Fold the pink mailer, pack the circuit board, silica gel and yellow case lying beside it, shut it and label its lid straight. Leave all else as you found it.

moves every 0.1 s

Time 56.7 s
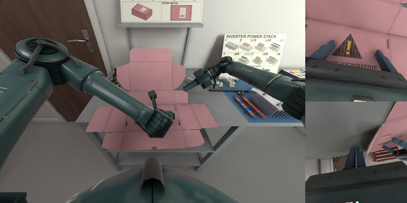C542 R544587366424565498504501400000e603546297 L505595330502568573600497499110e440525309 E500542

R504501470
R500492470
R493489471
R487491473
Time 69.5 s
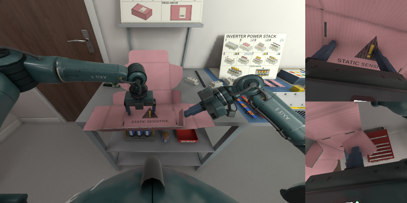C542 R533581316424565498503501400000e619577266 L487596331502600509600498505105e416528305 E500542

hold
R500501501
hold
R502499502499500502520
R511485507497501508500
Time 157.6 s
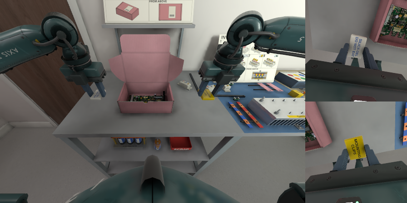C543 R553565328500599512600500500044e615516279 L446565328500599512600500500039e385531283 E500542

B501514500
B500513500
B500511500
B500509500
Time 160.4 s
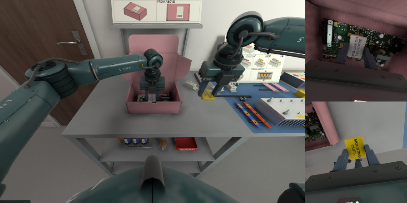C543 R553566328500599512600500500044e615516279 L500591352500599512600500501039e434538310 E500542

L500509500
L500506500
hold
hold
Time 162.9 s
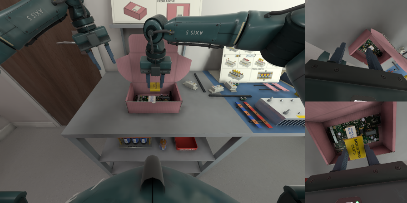C543 R502568346500599512600500501044e568512304 L450546357523597506580478555055e402524296 E500542

R492522516 L481490512494483493500
R498536515501500500500 L488494513493482492500
R500541509 L495497513491479491500
R500537503 L500498513489477491500
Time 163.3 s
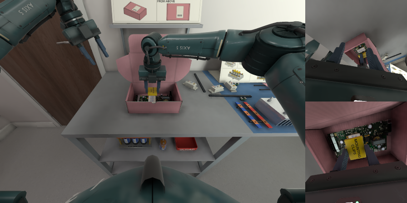C543 R500581352500599512600500501044e564519307 L444543362533594503559477577058e403523297 E500542

R500527500 L503499513488476490500
R501517500 L506500514487475490500
R500509500 L510500514486476490500
R500505500 L515500514485477491500
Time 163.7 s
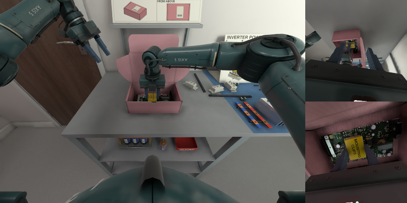C543 R500589352500599512600500501044e565523309 L446543368547588498525489596058e411523301 E500542

R500503500 L520500514484477491500
L522500514485479492500
L515500509491487495500
L506500503497495498500
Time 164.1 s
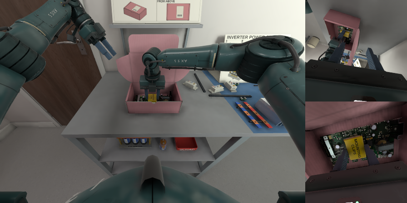C543 R499590352500599512600500501044e564524309 L454543373557582494497509600058e423522305 E500542

hold
hold
R501501500 L500500501
R500501500500500500513
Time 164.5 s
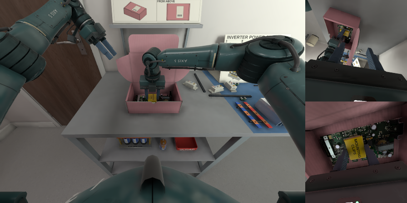C543 R500590352500599512600500501044e564524309 L454543374558582495496509600058e423522305 E500542

R500501500
hold
hold
hold
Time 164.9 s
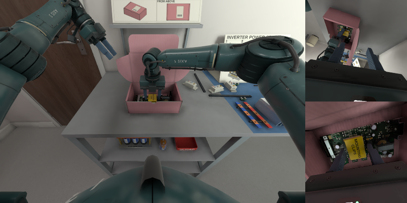C543 R500590352500599512600500501057e564524309 L454543374558582495496509600058e423522305 E500542

R500494500
R500486499
R500478499
R500473499
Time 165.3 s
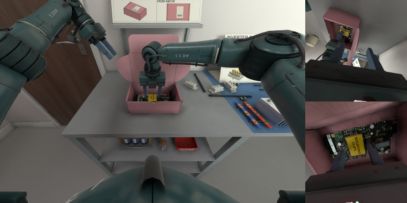C543 R500584352500599512600500501057e565522308 L454543374558582495496509600058e423522305 E500542

R500467498
R505463498500502501500e504480493
R531461503499508504500e528480489
R560462509498515507500
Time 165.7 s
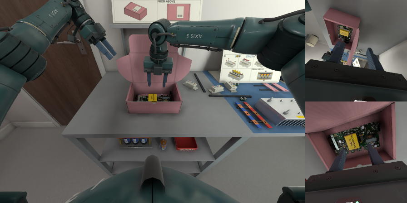C543 R508568352497599512600504493057e570514305 L454544374558582495496509600058e424522305 E500542

R572464511498519509500
R570466511498520509500
R563468511497519509500
R557471511496519508500
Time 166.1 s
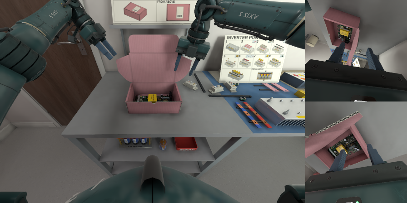C543 R537554357487599511592516465057e592512297 L454544374558582495496509600058e423522305 E500542

R550474510496519508500
R544477509496519508500e515496488
R537480508495520508500
R529484507494519508500
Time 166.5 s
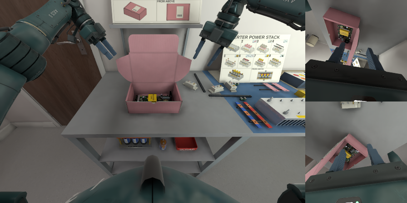C543 R554544361477597509575523438057e599511292 L454543374558582495496509600058e423522305 E500542

R519489505494519508500
R511494503494519509500
R502497504492522510500
R496499506490525511500
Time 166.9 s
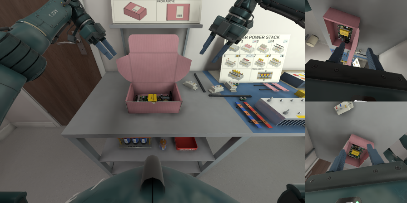C543 R558541363466594507549524416057e600512291 L454543374558582495496509600058e423522305 E500542

R491500509488527512500
R490500512487527512500
R488500514486526512500
R486500514485526512500
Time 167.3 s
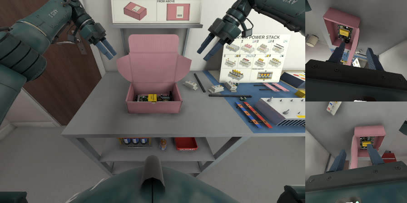C543 R553541368453588505509510401057e597514295 L454543374558582495496509600058e423522305 E500542

R486501513484525511500
R485503510484523510495 L501501500500500500494
R483513506490515507500 L507510499500498500500
R481524503497505503480e503507501 L513519497500496500476
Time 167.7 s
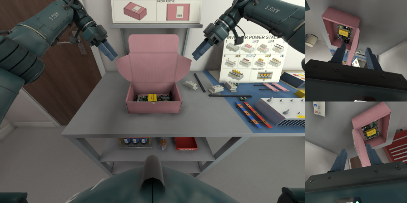C543 R547545372444582503482491402048e592517299 L456546373557582496494509599048e421524305 E500542

R482526501 L514522497
R486520501500500500460 L513519498500499500460
R493511501500500500466 L508511499500500500466
R498504500
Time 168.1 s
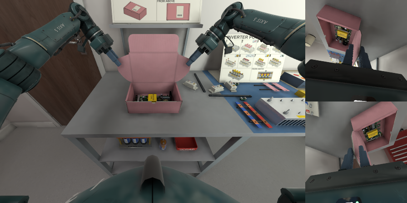C543 R542552372443582503482491402012e593520299 L460552373557582497493509599012e415530304 E500542

hold
hold
L500500500
hold
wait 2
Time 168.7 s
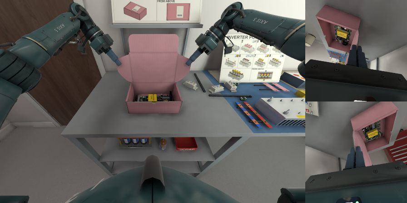C543 R541552372443582503482491402002e593520299 L460552373557582497493509599002e415530304 E500542

R500499497500511499500 L501500495500488501500
R498499492499521498500 L502500490500476502500
R495498488499530497500 L504500485500467503500e456500476
R493498486499536496500 L506499485500461504500
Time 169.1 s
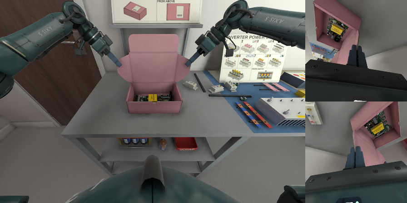C543 R540552368450584521450492414002e601516292 L462552368552584517456509590002e402531298 E500542

R490497486499539496500 L509499485500457505500
R487497487499541496500 L512499486500455505500
R485498489498542496500 L515499488500454505500
R483498491498543496500e466457495 L516499490500454505500
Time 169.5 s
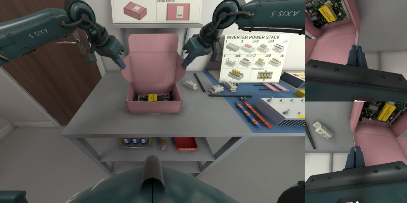C543 R535551363476586545409497458002e602503285 L467551363526586543410505543002e396524293 E500542

R483500492500540497500 L516499492502457505500
R485501492503535498500e463472500 L515500492506462504500
R489503490508527500500e476484500 L512503490511471503500
R493507486513518500500e491493499 L508507487516481501500
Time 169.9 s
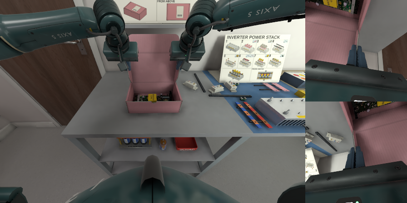C543 R529553360502581559400500503002e587491284 L473552358498582557400501495002e407516297 E500542

R497510482518511501500e501498497 L504510484521490501500
R499513480522505501500e507504500 L501513482525496501500
R500516481524502500500e506510506 L499516482527499502500
R501519482525501500500 L499518483527499502500
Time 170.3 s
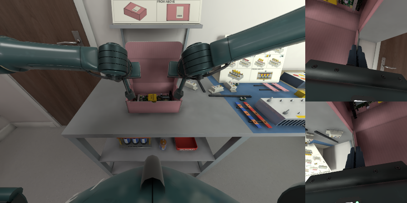C543 R529558352505556583400497508002e589492284 L474558351494557582401504490002e404518296 E500542

R501519485523499499500 L499518485525501502500
R502516488520496497500 L498516488522504504500
R502511492514495497500 L498511492515505505500
R501505497 L499505497
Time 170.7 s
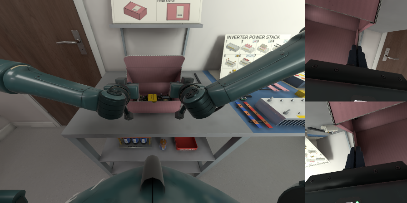C543 R530564347501532595400498502002e587498291 L473564346497533594400503496002e403524297 E500542

hold
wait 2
R500499499500500500514
hold
L500500500
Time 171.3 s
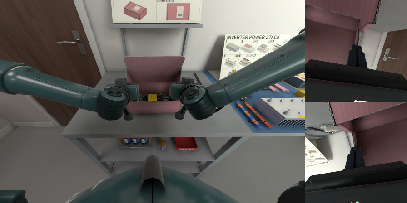C543 R530564347501533595400498502002e587498291 L473564346497533594400503496002e403524297 E500542

hold
hold
hold
hold
hold
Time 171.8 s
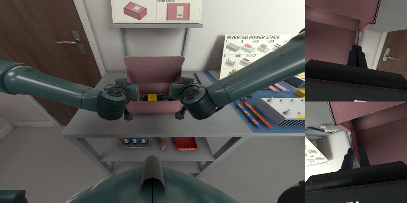C543 R530564347501533595400498502016e587498291 L473564346497534594400503496002e403524297 E500542

R499500494498500500500e498495498
R498500484494500500500e499490493
R498498478490500500504
R500496481489500500500
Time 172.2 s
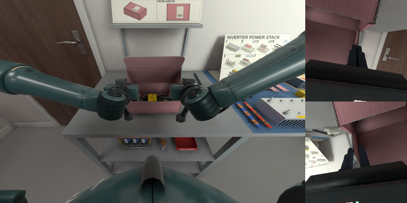C543 R529564341501540592400498502018e588495288 L473564346497534594400503496002e403524297 E500542

R508491490488496493512
R519485499485490483500
R527479503484485476511e526479454 L500499500
R527476503484483476500e521482455
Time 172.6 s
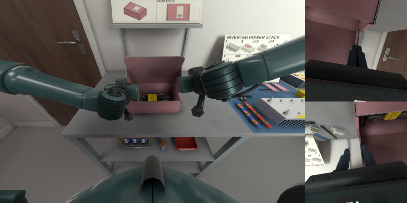C543 R536558339501558582402518488038e597488274 L473564346497534594400502496002e403524297 E500542

R524475503485482479500e519491463
R523475503486482481500e523506478
R517474504485481481505e522516496
R505472505481479481500e509517515
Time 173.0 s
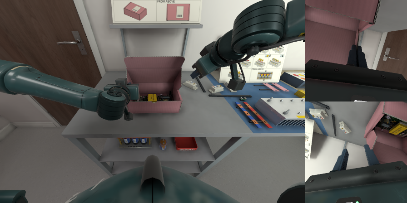C543 R545547341500574567418539458045e606489264 L473564346497534594400502496002e403524297 E500542

R493469507478476481506e491508526
R483468512476473483500
R477469515475471485505
R473476516475469488500
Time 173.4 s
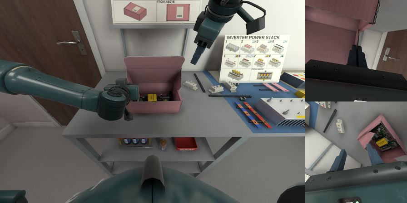C543 R539533346500593538452533419056e596490277 L473565346497534594400502496002e403524297 E500542

R472485515478471492500
R470494513484478495500
R468500510489485497503
R464504508492489498500
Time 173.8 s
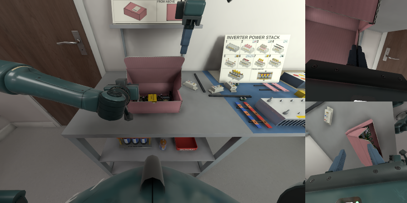C543 R526530351500599512485512402059e576492290 L473565346497534594400502496002e403524297 E500542

R460507506493490499500
R456512504492490500500
R460516500493491500500
R476519492496494500500
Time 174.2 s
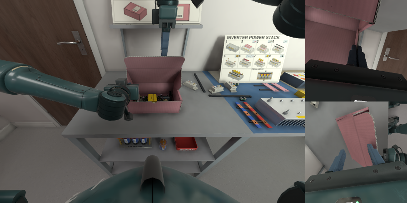C543 R509534352500600500500500400059e557498297 L473565346497534594400502496002e403524297 E500542

R493518487
R501516488e517496496
R501517491
R500519494
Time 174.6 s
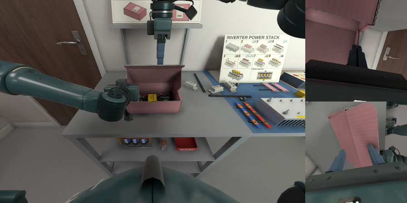C543 R507540347500600499502499400059e561497297 L473565346497533594400502496002e403525298 E500542

R500520496
R500519497
R501518498
R501516498
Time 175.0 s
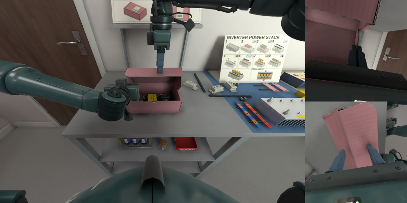C543 R507547345500600499502499400059e564499298 L473565346497533594400502496002e403525297 E500542

R500514498500501500500
R500509499
hold
R501503500500500500500
hold
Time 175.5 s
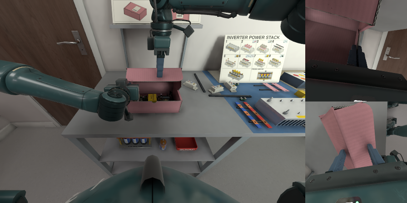C543 R507550345499600498501498400059e565499298 L473564346497533594400502496002e403525297 E500542

L500500500500500500500
hold
hold
hold
L500500500500500500512
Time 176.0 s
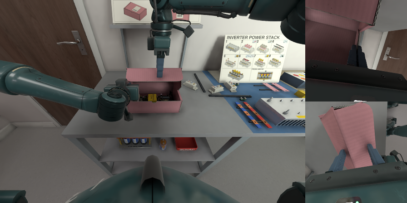C543 R507550345499600498502498400059e565500298 L473564346497533595400502497002e403525297 E500542

hold
R501503501
hold
L500501498499499500500
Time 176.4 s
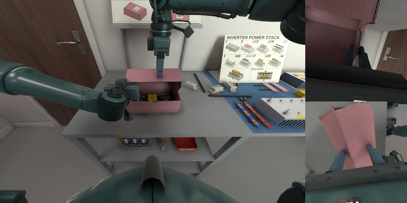C543 R507551345499600498502498400059e565500299 L473564346497532595400502496014e403525297 E500542

L502499488495499500500
L504497479492500500504
L501496480490500500500
L495498488489500500500
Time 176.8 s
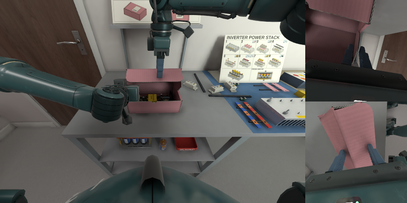C543 R507551345499600498502498400059e565500299 L474563339497543590400502496018e403523297 E500542

L482499499488502496500
L470499508487506492500
L463500517487507490500e446510452
L465501526486507490503
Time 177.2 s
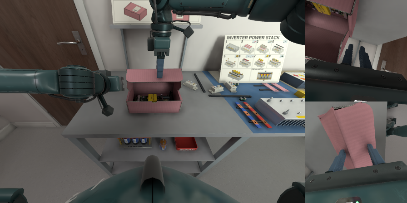C543 R507551345500600498502498400059e565500299 L461563343509559580401513503019e386525283 E500542

L476504538480507491500
L488507547475508491500
L498508548475507491500
L502508546477506492500
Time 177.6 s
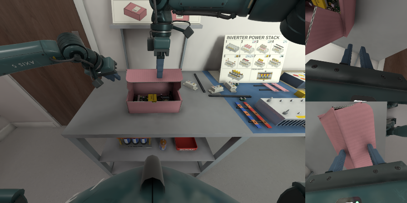C543 R507551345500600498502498400059e565500299 L457565362526579555404528506021e385526282 E500542

L505508541477506494500
L509509532477505494500
L513509524477505495500
L522511516482504496500
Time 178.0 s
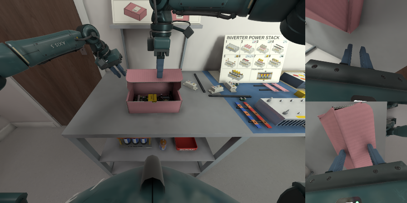C543 R507551345500600498502498400059e565500299 L461569375537590523408538503021e401528297 E500542

L534513509488503497500
L544517506491502498500
L552520505492502499500
L552520503493501499500
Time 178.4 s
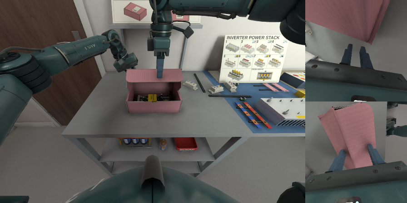C543 R507551345499600498502498400059e565500299 L481576378541591508409541501021e420531306 E500542

L546517500493501499500
L535514498495501499500
L527511497
L520508495
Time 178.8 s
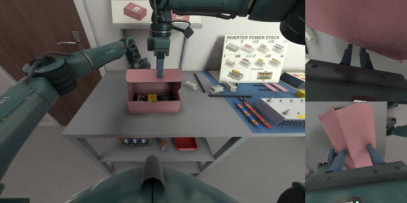C543 R507551345499600498502498400059e565500299 L495582376542591502409542499021e435535310 E500542

L515506494
L509504495
L504502497
hold
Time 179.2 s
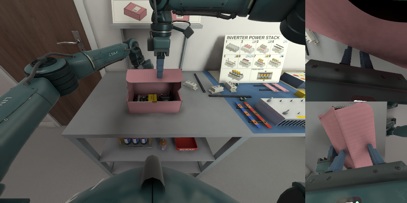C543 R507551345500600498502498400059e565500299 L498583375542591503409542499022e435535310 E500542

hold
R501510501508501499500
R501518500514501499497 L501501499
R501521500517500500500
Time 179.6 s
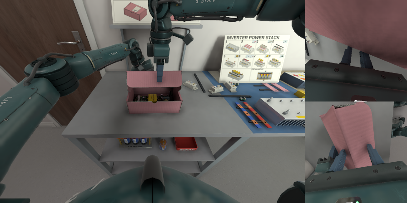C543 R507555344500599510501510401057e568498297 L498583375542591503409542499021e435535310 E500542

R501520501518500501495
R501519501519500500500
R501517501519501500494
R501516500519501500495
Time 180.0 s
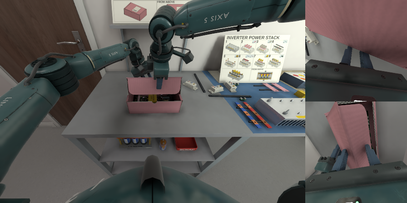C543 R507562344500593536501536407047e573495294 L498583375542591503409542499021e435536310 E500542

R501516499518500500500
R500515498516500501500e496489491
R500514498513500501500
R501512497
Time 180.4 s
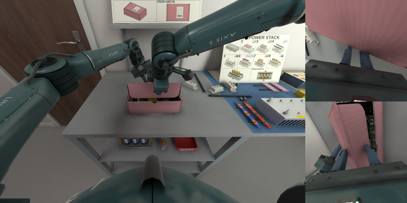C543 R507568342499584555501555416048e572490290 L498583375542591503409542499021e435535310 E500542

R501511496502500500504
R501509496497500500500
R501508496492500500509
R501508494485501500500
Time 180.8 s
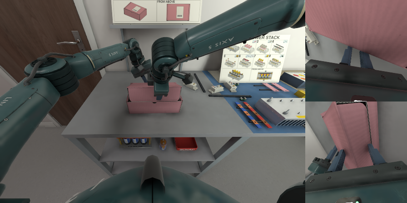C543 R507571340499587549501549413062e572491291 L498583375542591503409542499021e435535310 E500542

R501509490480501500509
R501510488478500500500
R501509489480500500500
R500510491484500500500
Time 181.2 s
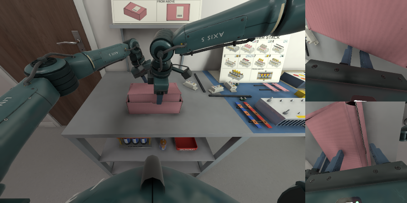C543 R507574336500598522501522402071e573497295 L499583375542591503409542499021e435535310 E500542

R500511492488500500500
R500512494491500500500
R501511496494500500500
R501510497496500500500
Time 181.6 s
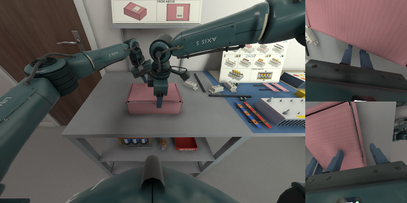C543 R507578334500599511502511401071e573502298 L499583375542591503409542499021e435535310 E500542

R501508499
hold
hold
hold
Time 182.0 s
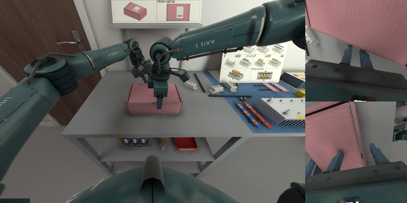C543 R507579334500599511501511401071e573503299 L499583375542591503409542499021e435535310 E500542

R500491500 L496496505
R503480500500500500494e503490493 L491491509
R517475500501500500500e516487487 L485482507
R532476500503500500488 L477474503
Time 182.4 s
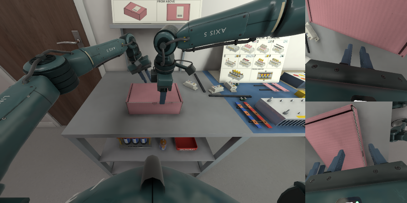C543 R512571333500599512501512401060e576499296 L494578377542591503409542499021e436534310 E500542

R541479499503501500500 L466464498
R543480499503501500493 L457457492499500502506e470474490
R543484500503500500500 L452467481500499512500
R545487500503500500500 L452482470500499523507
